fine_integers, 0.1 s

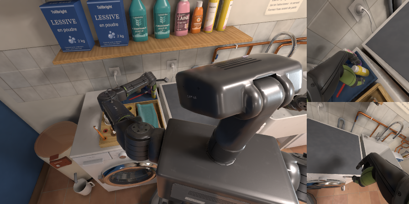R 426 -286 213, 0 18 -98, 100 1 1, 13, tips 15 27 125, 15 67 126, 6 44 74, -9 40 66, -21 39 60. L 608 339 74, 0 1 -100, -97 -24 0, 46, tips 15 -16 124, 24 -77 126, 6 -77 125, -10 -40 66, -22 -40 59. Base. Camera -166 101 788, 67 21 -72, 26 -96 -5
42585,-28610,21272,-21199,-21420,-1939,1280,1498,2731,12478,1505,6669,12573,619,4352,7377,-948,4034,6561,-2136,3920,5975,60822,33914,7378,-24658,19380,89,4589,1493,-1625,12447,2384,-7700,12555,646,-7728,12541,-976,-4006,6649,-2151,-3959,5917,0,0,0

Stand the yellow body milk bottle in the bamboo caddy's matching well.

42589,-28601,21275,-21205,-21421,-1937,1237,1513,2737,12479,1490,6632,12568,578,4306,7350,-950,4048,6559,-2081,3923,5918,60803,33809,7431,-24659,19377,91,2455,1490,-2806,12448,2385,-6519,12555,647,-6551,12542,-981,-4015,6593,-2140,-3958,5847,-5,-10,-1
